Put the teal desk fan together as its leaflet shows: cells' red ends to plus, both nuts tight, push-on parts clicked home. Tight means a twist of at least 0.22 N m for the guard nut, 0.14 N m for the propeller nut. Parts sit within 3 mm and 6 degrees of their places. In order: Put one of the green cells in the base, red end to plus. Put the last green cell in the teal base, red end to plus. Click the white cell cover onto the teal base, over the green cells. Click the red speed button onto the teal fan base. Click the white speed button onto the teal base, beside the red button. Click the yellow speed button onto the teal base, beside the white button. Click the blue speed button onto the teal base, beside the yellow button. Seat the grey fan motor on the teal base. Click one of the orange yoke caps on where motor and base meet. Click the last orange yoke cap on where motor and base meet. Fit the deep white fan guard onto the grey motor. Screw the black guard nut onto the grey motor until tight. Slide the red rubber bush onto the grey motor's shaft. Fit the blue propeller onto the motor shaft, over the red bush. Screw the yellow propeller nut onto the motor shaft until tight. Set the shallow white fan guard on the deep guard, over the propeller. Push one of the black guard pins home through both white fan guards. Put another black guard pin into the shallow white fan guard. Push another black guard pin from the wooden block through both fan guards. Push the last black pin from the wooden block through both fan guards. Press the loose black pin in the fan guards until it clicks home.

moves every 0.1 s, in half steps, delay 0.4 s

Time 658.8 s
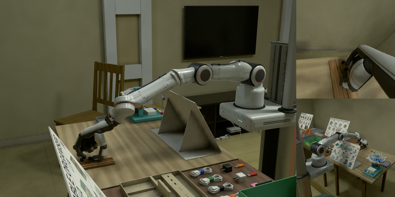C515 R435655565489598481404495529013t524542654i525592656m509562605r486557594l470555584e563568621

Rt500503500i500495500
Rt500502500i501495500
Rt500502500i501495500
Rt500503500i501495500
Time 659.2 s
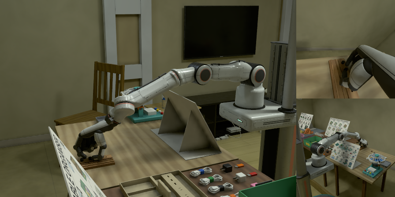C515 R435655565489598482404495529009t525545655i525589657m509562605r486557594l470555584e563568621

Rt500503500i500495500
Rt500499500i500495500
Rt500500499i500499499
Rt500503498i500498498m500500498r500501498l500500498
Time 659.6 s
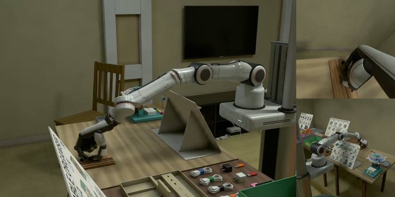C515 R435655565489598482404495529004t525547655i526583657m509562605r486557594l470555584e563568621

Rt500505498m500500495r500500496l501500496
Rt500505499i500497499r500500496
Rm500500495r499500496l501501496
Rm500500496r499500496l501501496
